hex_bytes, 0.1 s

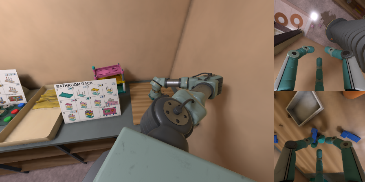R 159 624 569, 10 96 26, -83 22 -51, 38, tips 0 -27 147, 23 13 146, -23 13 147. L -383 318 -272, 0 100 0, 39 0 92, 34, tips 0 25 146, 21 -12 147, -21 -13 147. Base. Head -67 43. Camera 679, 0 68 73, 100 0 0

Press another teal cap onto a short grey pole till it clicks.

80280C848800800800BB7800800800800800800800800800800800800800800800C30800800800800800800800800800800800800800800
